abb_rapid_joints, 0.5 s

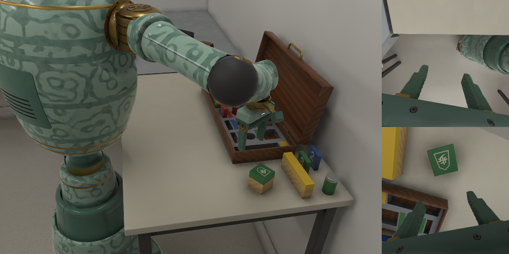R joints 94 112 -115 126 -128 82 -83, 223 -490 932, 0 1 -100, -97 24 0, 74. L joints 79 60 -83 135 -137 110 -19, 334 227 1003, 1 0 -100, -85 -53 -1, 60. Torso joints 380. Base. Camera -564 -796 1537, 69 45 -56, 56 -83 1
T_ROB_R: MoveAbsJ [94.3,112.0,-114.9,125.8,-128.3,81.9,-83.1], vmax, fine, tool0;
T_ROB_R: g_MoveTo 73.9;
T_ROB_L: MoveAbsJ [79.2,59.8,-83.2,134.8,-136.7,110.3,-19.4], vmax, fine, tool0;
T_ROB_L: g_MoveTo 59.8;
Set_torso [379.9];
Set_base [0.0,0.0,0.0];

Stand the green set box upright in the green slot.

T_ROB_R: MoveAbsJ [93.4,115.0,-117.6,115.2,-122.9,74.7,-94.5], vmax, fine, tool0;
T_ROB_R: g_MoveTo 78.9;
T_ROB_L: MoveAbsJ [79.6,59.9,-83.0,135.1,-136.5,110.7,-19.4], vmax, fine, tool0;
Set_torso [377.4];
Set_base [0.0,-0.1,0.0];
